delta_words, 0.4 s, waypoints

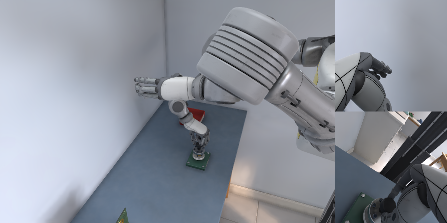R 130 824 927, 0 100 1, 90 0 -43, 17, tips 15 27 134, 17 71 135, 7 48 68, -12 47 60. L -45 366 720, -45 25 86, 89 4 46, 104, tips 9 10 133, 25 -112 135, 7 -113 135, -11 -113 131. Base. Camera 936, -2 56 83, 100 3 0

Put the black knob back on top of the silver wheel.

R down 1 cw 50 close 15t501520494i502481494m500500500r500499500 L right 0 tipaway 0 B500500500
